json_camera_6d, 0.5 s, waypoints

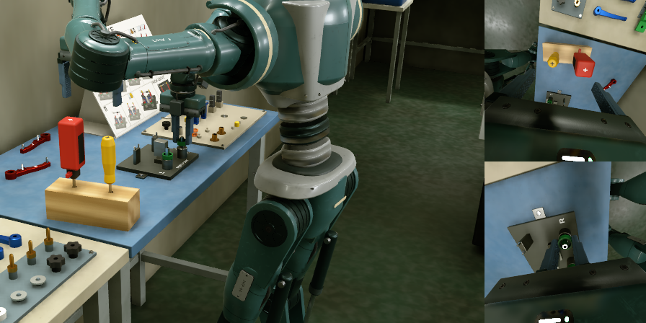R -157 -60 1868, -4 92 39, 93 18 -32, 25. L -311 -136 1472, -4 92 39, -93 -17 32, 110. Base. Camera 734, 4 -92 -39
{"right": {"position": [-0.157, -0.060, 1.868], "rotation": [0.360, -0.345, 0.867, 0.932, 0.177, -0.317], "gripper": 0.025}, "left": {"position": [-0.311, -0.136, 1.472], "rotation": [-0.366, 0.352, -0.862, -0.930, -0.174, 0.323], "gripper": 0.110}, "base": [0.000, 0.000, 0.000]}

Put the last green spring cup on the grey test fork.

{"right": {"position": [-0.158, -0.053, 1.871], "rotation": [0.361, -0.345, 0.866, 0.931, 0.178, -0.317], "gripper": 0.000}, "left": {"position": [-0.311, -0.136, 1.472], "rotation": [-0.366, 0.352, -0.862, -0.930, -0.174, 0.323], "gripper": 0.110}, "base": [0.000, 0.000, 0.000]}
